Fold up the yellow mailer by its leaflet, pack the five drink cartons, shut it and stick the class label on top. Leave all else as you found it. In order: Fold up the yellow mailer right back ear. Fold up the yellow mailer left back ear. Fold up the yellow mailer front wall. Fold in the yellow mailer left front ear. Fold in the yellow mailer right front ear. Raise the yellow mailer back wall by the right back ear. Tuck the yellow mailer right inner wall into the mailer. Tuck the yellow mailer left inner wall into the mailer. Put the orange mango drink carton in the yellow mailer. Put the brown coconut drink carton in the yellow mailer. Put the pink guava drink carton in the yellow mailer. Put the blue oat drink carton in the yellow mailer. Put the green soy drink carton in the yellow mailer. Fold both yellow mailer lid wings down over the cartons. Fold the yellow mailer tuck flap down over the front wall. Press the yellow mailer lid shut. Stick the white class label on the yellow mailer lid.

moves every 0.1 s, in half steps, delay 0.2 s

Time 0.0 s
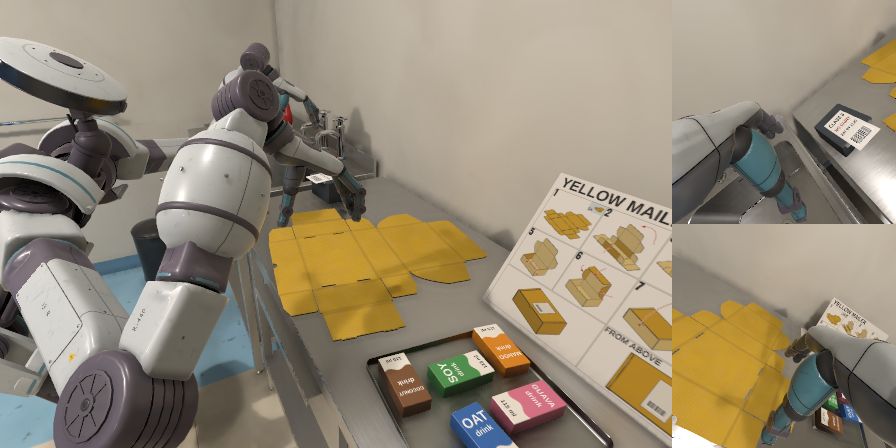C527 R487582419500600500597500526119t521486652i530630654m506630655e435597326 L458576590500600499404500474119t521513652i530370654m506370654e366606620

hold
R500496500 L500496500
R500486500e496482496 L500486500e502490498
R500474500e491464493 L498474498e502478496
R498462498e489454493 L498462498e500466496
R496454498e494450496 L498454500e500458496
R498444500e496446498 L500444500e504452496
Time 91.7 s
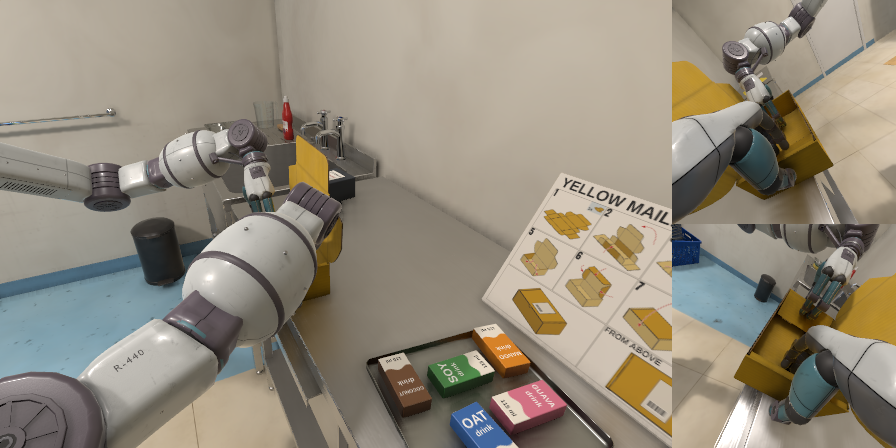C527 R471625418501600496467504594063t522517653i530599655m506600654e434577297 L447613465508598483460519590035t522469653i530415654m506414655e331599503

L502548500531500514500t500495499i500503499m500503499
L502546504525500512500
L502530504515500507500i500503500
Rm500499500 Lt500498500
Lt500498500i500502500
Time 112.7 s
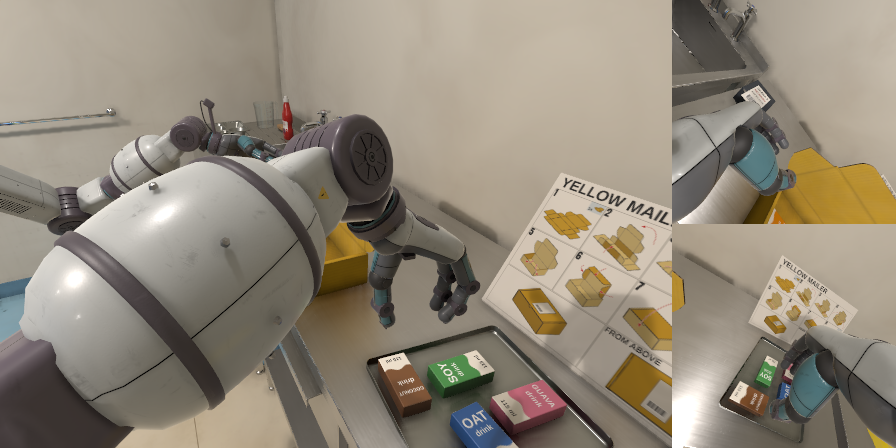C527 R522585352499600500596501529058t521519653i530597654m506597654e426551257 L454580503580524445454466418040t521472653i530412654m505412655e298616501

R492608523e496532504
R492602523e494534504
R493604517e494538506
R494600506e494536504
R498578502502502498500e494528500
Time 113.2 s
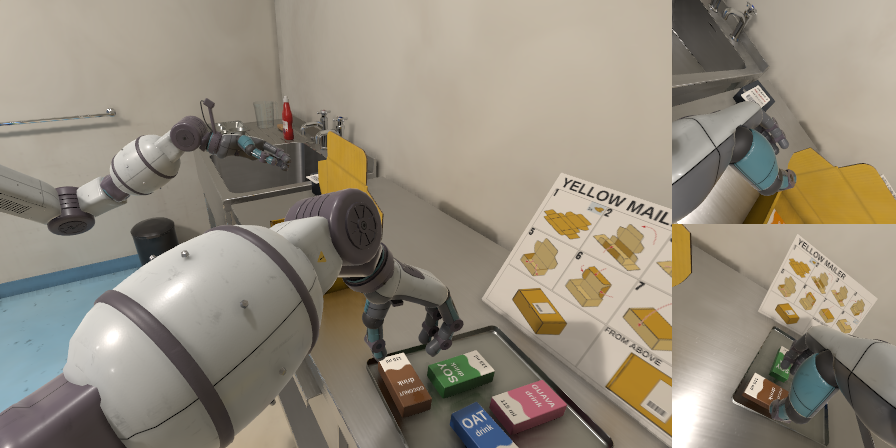C527 R521611357499600499596501529058t521519653i530597654m506597654e425560259 L454580502580524445454466418040t521472653i530412654m505412655e298616501

R500552500
R500524500
hold
hold
Rm500501501
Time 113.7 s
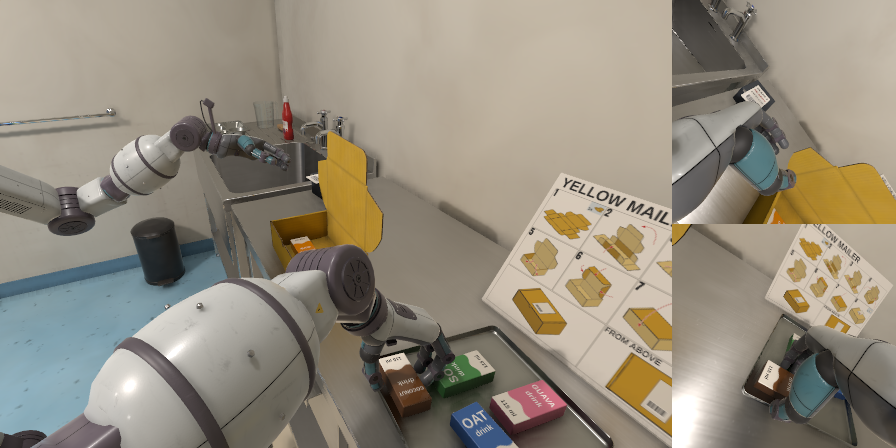C527 R520622357501600500596499528058t521519653i530597654m506597654e424564259 L454580502580524445454466418040t521472653i530412654m505412655e298616501

Rt500502500i500499500
R502504502t500505500i500495500
R504504502i500492500m500501500
Rt500504500i500495500
Rt500504500i500496500
Ri500496500
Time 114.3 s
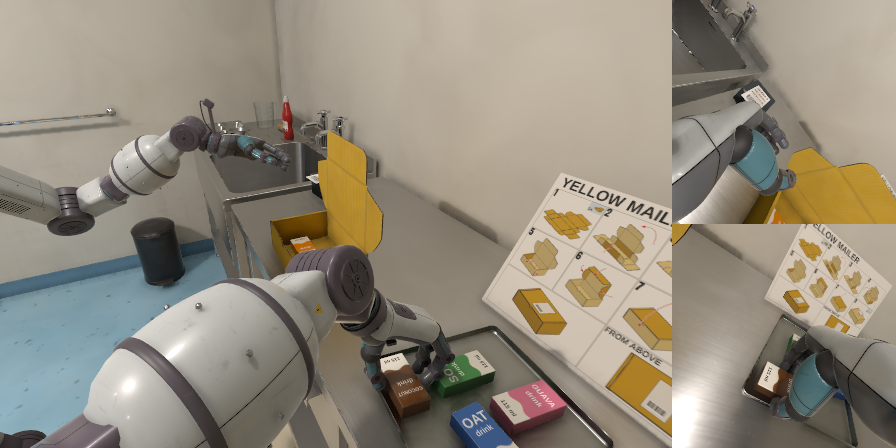C527 R521622357501600500596499528050t521523653i530591654m506596654e424564259 L454580502580524445454466418040t521472653i530412654m505412655e298616501

Rt500499500i500501500m500501500
Rt501509499i500495499m500497500
R502502500t502520496i500488497m500494499
R502500500t502527493i500483496m500491498
R500500500t502525494i500483496
Rt502526494i500480496m500492499
hold
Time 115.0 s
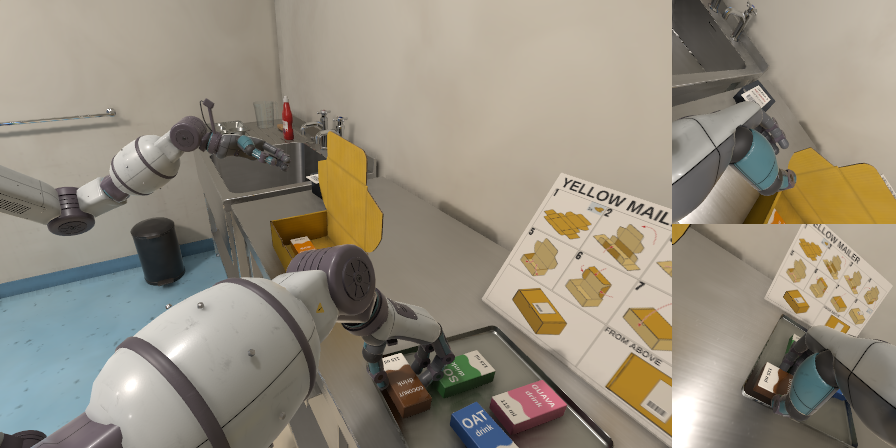C527 R521622357501600500596499528043t521528653i530590654m506592653e424564259 L454580502580524445454466418040t521472653i530412654m505412655e298616501

hold
Ri499480495
R500500500
R500494500
R500468500
R500434500
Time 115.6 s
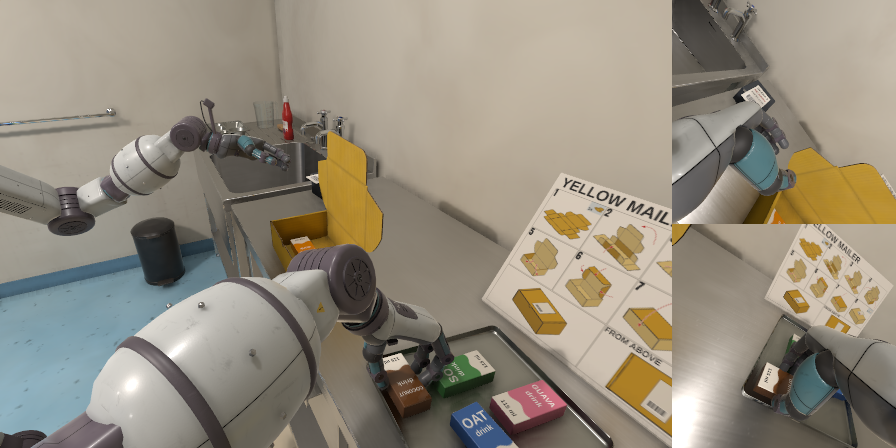C527 R521622357500600500596500528043t521528653i530589655m505592654e424564259 L454580502580524445454466418040t521472653i530412654m505412655e298616501

R500396500
R496374506e512454503
R484372527500498502500e517452513
R465390551e522464525
R446432582498496500500e525484538
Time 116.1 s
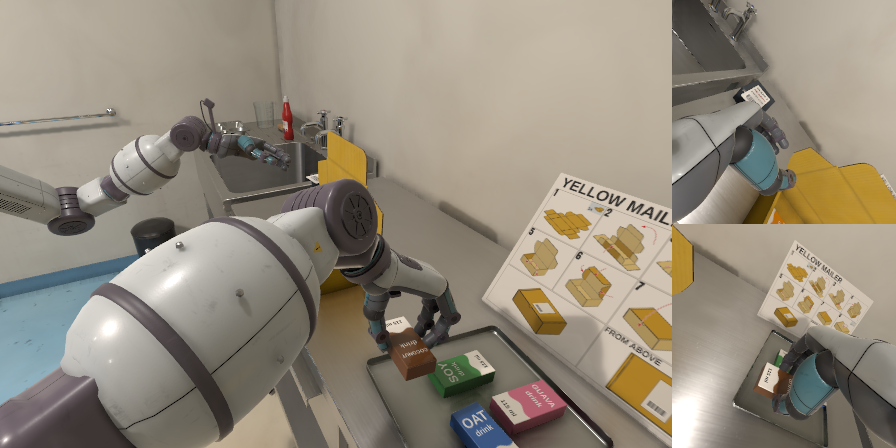C527 R519592361500600501596500529043t521528653i530589655m505592654e426555259 L454580502580524445454466418040t521472653i530412654m505412655e298616501

R431468605498496500500e528498550
R424490616498496500500e528506558
R422500614498494500500e529510564
R422498614500494502500e527508568
R424498616500496502500e527508576
